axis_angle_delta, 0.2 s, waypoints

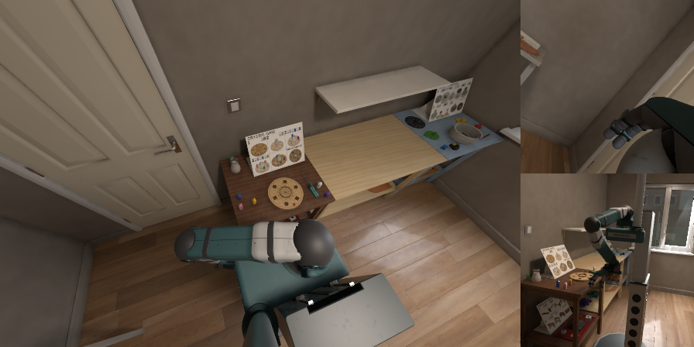R 151 276 886, 14 45 -88, 38 80 47, 80, tips 15 -1 124, 21 95 126, 4 92 125. Base. Head -19 56. Camera 7 150 1830, 53 -18 -83, -32 -95 0

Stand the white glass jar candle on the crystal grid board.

position: 0.2 0.3 0.0; rotation: -0.10 -0.89 -0.44 0.1; gripper: 7.4; thumb: 0.0 0.2 0.0; index: 0.0 -0.1 0.0; middle: 0.0 -0.1 0.0
base: 0.0 0.0 0.0
